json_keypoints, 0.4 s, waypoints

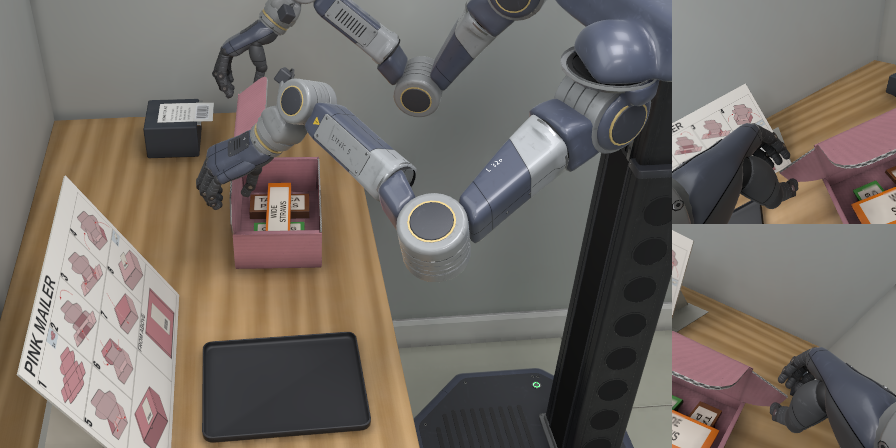R 576 -305 204, 7 23 -97, 99 -11 4, 29, tips 15 25 124, 21 69 125, 4 69 125, -13 69 122, -27 72 109. L 598 24 204, 4 -23 -97, -100 1 -4, 29, tips 15 -25 124, 21 -69 125, 4 -68 125, -13 -69 122, -27 -71 109. Base. Camera 558 1268 1080, -8 -79 -61, -99 10 1
{"right": {"points": [568.1, -332.1, 320.1, 551.9, -302.2, 202.4, 600.7, -307.7, 204.6], "thumb": [15.0, 24.9, 124.1], "index": [20.6, 69.0, 124.9], "middle": [3.7, 69.2, 125.3], "ring": [-12.8, 69.3, 121.7], "little": [-27.1, 71.5, 109.3]}, "left": {"points": [593.3, 51.0, 321.2, 573.4, 23.9, 203.5, 622.3, 23.5, 205.4], "thumb": [15.1, -24.8, 124.3], "index": [20.8, -68.9, 125.0], "middle": [3.6, -68.5, 124.7], "ring": [-12.8, -68.9, 122.0], "little": [-27.3, -71.0, 108.7]}, "base": [0.0, 0.0, 0.000]}

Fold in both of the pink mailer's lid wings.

{"right": {"points": [568.5, -329.4, 311.9, 552.9, -300.1, 194.2, 600.2, -304.6, 196.4], "thumb": [14.9, 26.4, 124.1], "index": [20.6, 67.4, 124.9], "middle": [3.7, 67.3, 125.3], "ring": [-12.8, 67.3, 121.7], "little": [-27.2, 69.5, 109.3]}, "left": {"points": [593.1, 48.9, 312.1, 574.0, 22.1, 194.3, 621.1, 21.0, 196.4], "thumb": [15.2, -26.8, 124.3], "index": [20.8, -67.4, 125.0], "middle": [3.6, -67.0, 124.7], "ring": [-12.8, -66.4, 122.0], "little": [-27.3, -69.0, 108.7]}, "base": [-0.4, 0.0, 0.000]}
